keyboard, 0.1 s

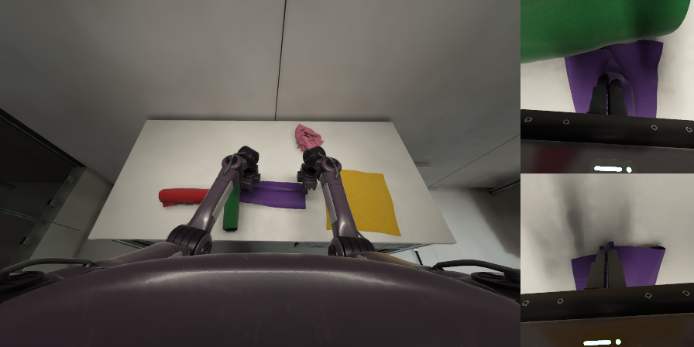R 200 738 367, 0 99 -17, 0 -17 -99, 2. L -46 737 366, 0 99 -17, 28 16 95, 2. Base. Head 0 58. Camera 1641, 0 85 53, 100 0 0

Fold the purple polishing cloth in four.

R> a1 r3 s3 L> a1 r2 s3 x2
